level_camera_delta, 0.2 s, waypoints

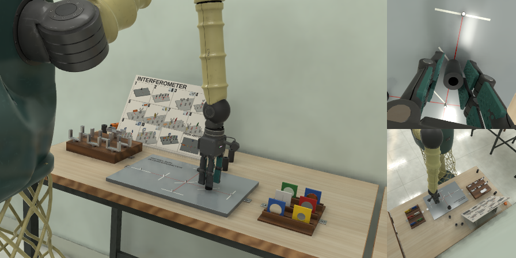R 102 549 1341, 1 100 0, -55 1 -84, 34. Base. Camera 590, 2 28 96, 100 -9 0

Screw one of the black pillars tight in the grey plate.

R500500499500448500500 B500500500
